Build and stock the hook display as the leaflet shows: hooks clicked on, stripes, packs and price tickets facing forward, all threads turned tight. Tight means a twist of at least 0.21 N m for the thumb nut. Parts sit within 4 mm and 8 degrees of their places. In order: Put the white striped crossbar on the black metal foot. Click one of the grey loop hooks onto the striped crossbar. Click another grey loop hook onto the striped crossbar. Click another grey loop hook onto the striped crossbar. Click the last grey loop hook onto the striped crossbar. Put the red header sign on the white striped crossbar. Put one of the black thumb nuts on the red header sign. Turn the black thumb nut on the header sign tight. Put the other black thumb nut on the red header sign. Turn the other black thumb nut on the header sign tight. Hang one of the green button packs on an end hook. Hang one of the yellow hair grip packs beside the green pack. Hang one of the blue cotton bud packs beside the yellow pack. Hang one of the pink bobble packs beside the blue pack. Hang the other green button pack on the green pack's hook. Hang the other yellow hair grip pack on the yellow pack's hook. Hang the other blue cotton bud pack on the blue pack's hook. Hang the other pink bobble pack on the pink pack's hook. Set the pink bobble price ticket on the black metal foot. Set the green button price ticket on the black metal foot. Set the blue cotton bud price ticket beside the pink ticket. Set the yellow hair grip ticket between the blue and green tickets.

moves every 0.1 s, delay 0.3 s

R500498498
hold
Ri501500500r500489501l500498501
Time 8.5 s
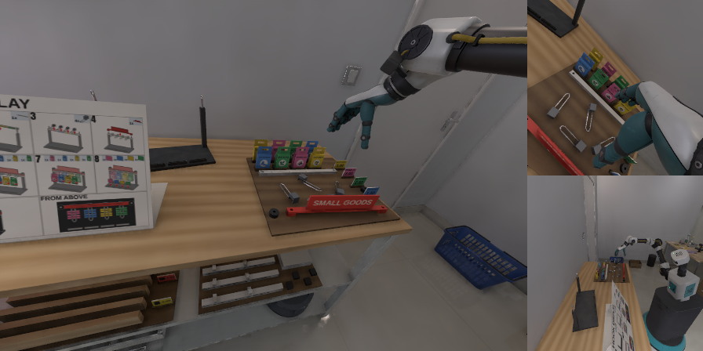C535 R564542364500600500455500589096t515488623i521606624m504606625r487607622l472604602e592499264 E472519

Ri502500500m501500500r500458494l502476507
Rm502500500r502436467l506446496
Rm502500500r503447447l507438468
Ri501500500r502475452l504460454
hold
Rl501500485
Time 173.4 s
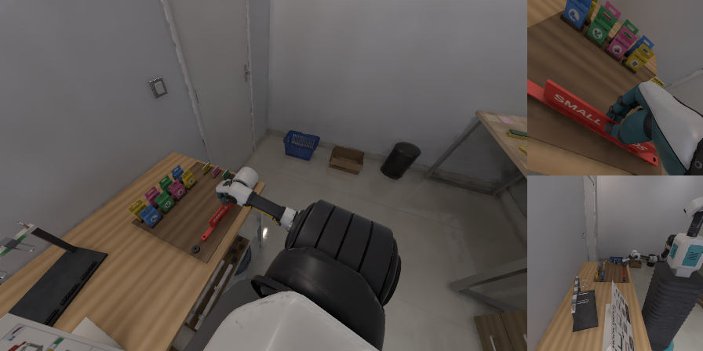C548 R458668364497600502413496549000t515538624i523554625m506553626r490540564l479539558e543628303 E444546

R497461514499513497500t501515494r500500497l500500498
R496454522498519495500r500500497l500500498
R496450527499523494500
R497450527499523494500r499501497l500501498
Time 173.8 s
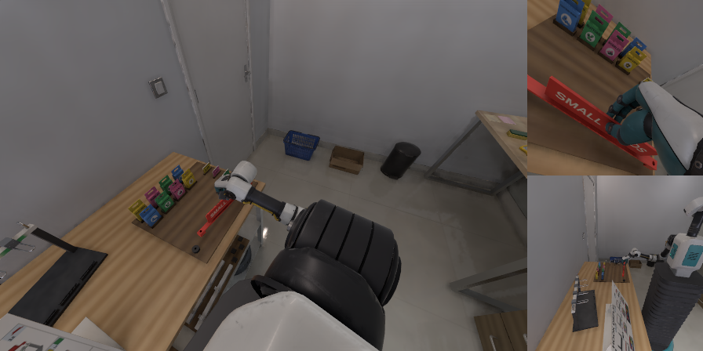C548 R457657367500600501418499557000t515538624i524554625m506553626r491540561l479540555e541626308 E444546

R497453524499521495500
R498460520500517496500
R498468515500513497500r500501499l500501499
R498477510500509499500
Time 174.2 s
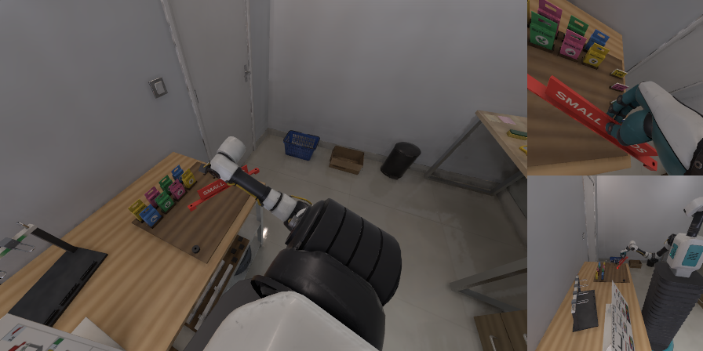C548 R457637379507600498440505580000t515538624i524554625m506553626r490540558l479540553e525623316 E444546

R499487504
Rr500501499l500501499
hold
hold
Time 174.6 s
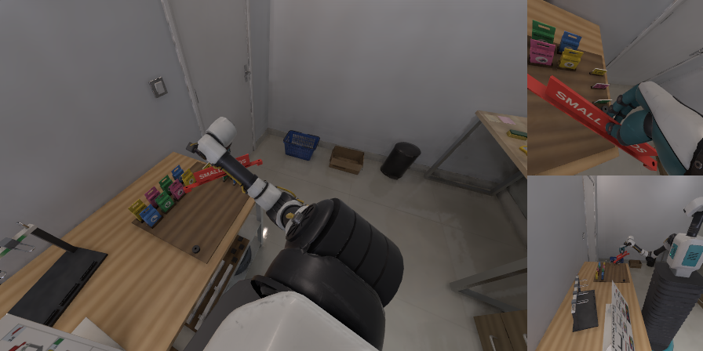C548 R457628383508600497452507587000t515538624i524554625m506553626r490541557l478541552e516620320 E444546

hold
hold
B500500505
B500500513
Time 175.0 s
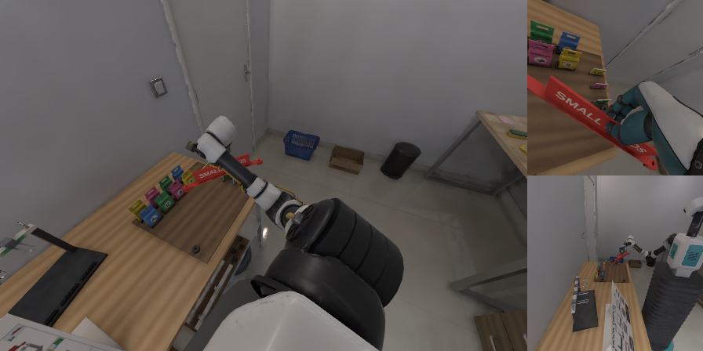C548 R456628384508600497451507587000t515538624i524554625m506553626r490542556l478542551e516620320 E444546

B500500522
R499498499 B500500531
B500500540
B500500549
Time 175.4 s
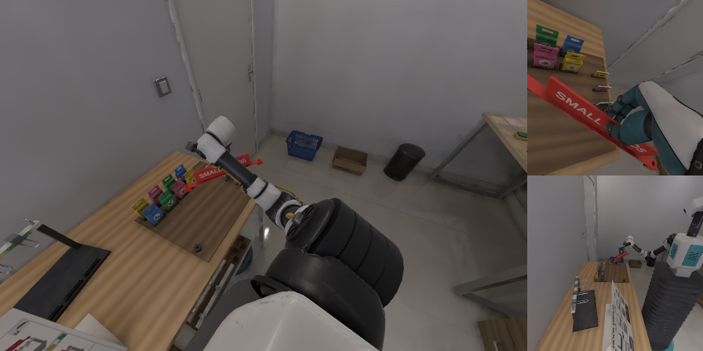C548 R456628384508600497451507587000t515538624i524554625m506553626r490542556l478542551e516620320 E444546

B501500556
B501500562
B500500568
B500500573
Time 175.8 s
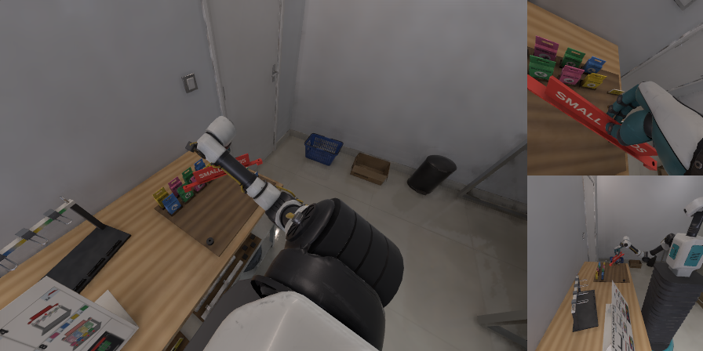C548 R456628384508600497451507587000t515538624i524554625m506553626r490542556l478542551e516620320 E444546

B500500575
B500499579
B500499581
B501500582
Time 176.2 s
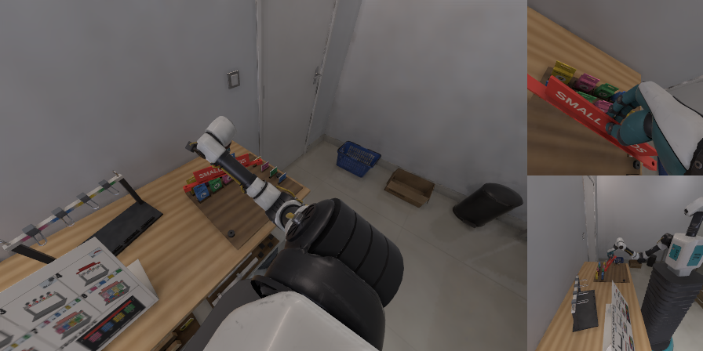C548 R456628384509600497451507587000t515538624i524554625m506553626r490542556l478542551e516620320 E444546

B501500579
B500500577
B500500574
B501500572
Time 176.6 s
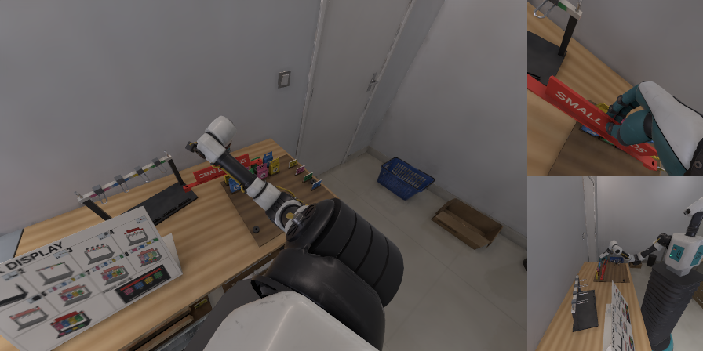C548 R456628384509600497451507587000t515538624i524554625m506553626r490542556l478542551e516620319 E444546

B501500565
B500500560
B500500552
B500500546
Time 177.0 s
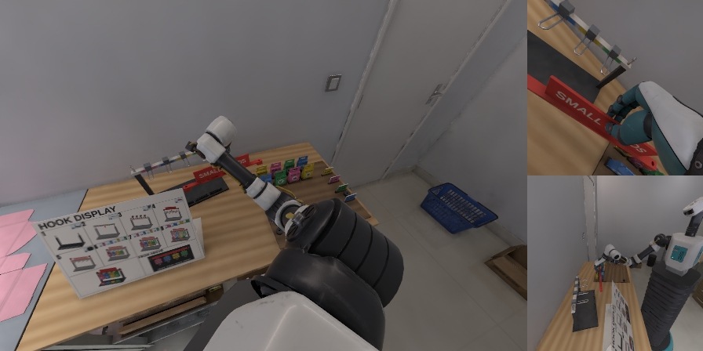C548 R456628384509600497451507587000t515538624i524554625m506553626r490542556l478542551e516620320 E444546

B500500537
B500500528
B500500519
B500500510
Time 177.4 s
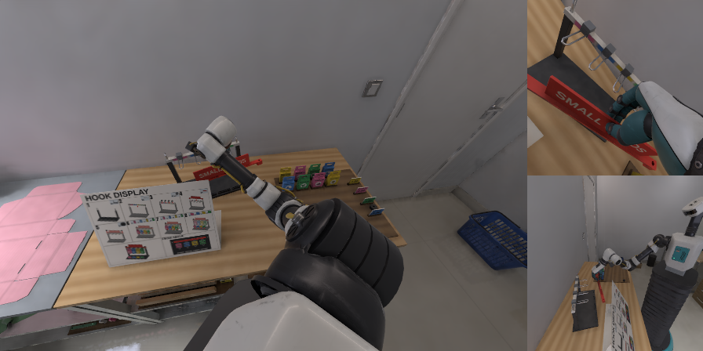C548 R456628384509600497451507587000t515538624i524554625m506553626r490542556l478542551e516620320 E444546

hold
hold
hold
hold
